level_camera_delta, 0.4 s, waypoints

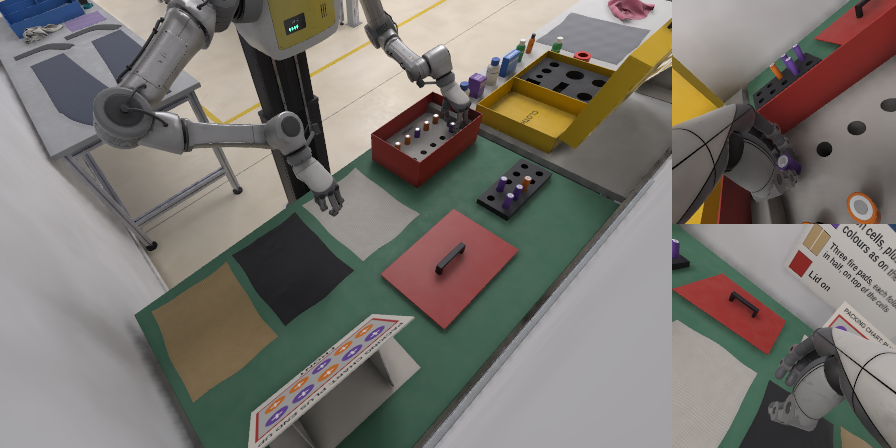R -103 724 624, 0 100 0, 66 0 -75, 30, tips 15 27 134, 26 73 135, 6 74 135, -11 43 71. L 332 838 1058, 1 100 -1, -66 2 75, 12, tips 16 -37 133, 26 -66 135, 6 -64 134, -11 -47 60. Base. Camera 1727, -9 79 61, 99 11 0

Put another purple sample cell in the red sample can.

R500500500500500500501t499500500m500500500r500500500 L500500500500500500499t500500499i500499500m500501499r500501500 B500500500
